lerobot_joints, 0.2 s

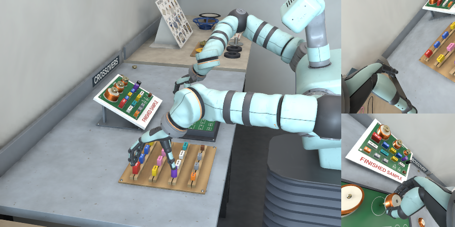R joints 119 51 -95 113 -142 105 -97, 534 -99 926, 0 0 -100, 88 -47 0, 34, tips 13 14 105, 18 59 105, 3 61 105. L joints 75 121 -62 111 119 -56 30, 475 471 994, 0 0 -100, -100 1 0, 81, tips 13 10 103, 18 -89 104, 3 -90 105. Torso joints 156. Base. Camera 208 1340 1538, 23 -88 -41, -97 -25 1
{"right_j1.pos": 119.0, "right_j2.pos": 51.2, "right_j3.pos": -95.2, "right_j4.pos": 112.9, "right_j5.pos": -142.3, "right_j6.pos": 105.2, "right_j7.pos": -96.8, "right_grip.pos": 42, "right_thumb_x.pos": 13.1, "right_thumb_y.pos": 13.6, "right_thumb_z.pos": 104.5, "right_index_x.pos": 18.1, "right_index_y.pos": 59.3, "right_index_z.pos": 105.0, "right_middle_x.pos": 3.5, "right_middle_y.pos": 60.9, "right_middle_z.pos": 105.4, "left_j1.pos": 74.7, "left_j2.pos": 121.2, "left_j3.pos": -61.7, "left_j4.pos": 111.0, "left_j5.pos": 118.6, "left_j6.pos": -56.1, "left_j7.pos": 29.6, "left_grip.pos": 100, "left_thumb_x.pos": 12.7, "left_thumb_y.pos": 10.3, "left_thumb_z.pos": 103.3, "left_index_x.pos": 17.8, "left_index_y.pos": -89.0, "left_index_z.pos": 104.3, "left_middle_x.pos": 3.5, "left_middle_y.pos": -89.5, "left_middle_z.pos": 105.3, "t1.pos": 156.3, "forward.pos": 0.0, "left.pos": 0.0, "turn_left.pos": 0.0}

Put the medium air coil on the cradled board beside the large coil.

{"right_j1.pos": 119.3, "right_j2.pos": 48.8, "right_j3.pos": -94.9, "right_j4.pos": 111.5, "right_j5.pos": -142.0, "right_j6.pos": 105.7, "right_j7.pos": -96.0, "right_grip.pos": 23, "right_thumb_x.pos": 14.2, "right_thumb_y.pos": 35.4, "right_thumb_z.pos": 99.6, "right_index_x.pos": 17.3, "right_index_y.pos": 46.5, "right_index_z.pos": 101.3, "right_middle_x.pos": 3.8, "right_middle_y.pos": 52.9, "right_middle_z.pos": 103.2, "left_j1.pos": 74.7, "left_j2.pos": 121.2, "left_j3.pos": -61.7, "left_j4.pos": 111.1, "left_j5.pos": 118.6, "left_j6.pos": -56.1, "left_j7.pos": 29.7, "left_grip.pos": 100, "left_thumb_x.pos": 12.7, "left_thumb_y.pos": 10.3, "left_thumb_z.pos": 103.3, "left_index_x.pos": 17.8, "left_index_y.pos": -89.0, "left_index_z.pos": 104.3, "left_middle_x.pos": 3.5, "left_middle_y.pos": -89.5, "left_middle_z.pos": 105.3, "t1.pos": 156.4, "forward.pos": 0.0, "left.pos": 0.0, "turn_left.pos": 0.0}
